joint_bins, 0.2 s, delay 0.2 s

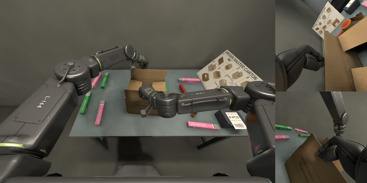R joints 79 41 -100 134 13 -69 84, 456 -22 277, 33 16 -93, 84 41 37, 0, tips 11 41 102, 19 41 105, 2 41 104, -11 42 102, -23 44 92. L joints 87 4 -101 41 121 -37 -54, 703 -44 274, 30 -5 -95, -31 94 -15, 0, tips 12 -39 103, 19 -42 106, 3 -41 105, -10 -42 102, -24 -44 92. Torso joints 801. Base. Head 0 50. Camera 132 -1 706, 64 0 -77, 0 -100 0

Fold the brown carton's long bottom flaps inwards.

129 129 129 124 130 132 126 0 127 124 129 128 130 129 128 128 128 128 128 128 128 128 128 131 135 123 143 124 133 138 0 128 128 128 128 128 128 128 129 128 128 128 128 128 128 128 128 128 128 128 128 128
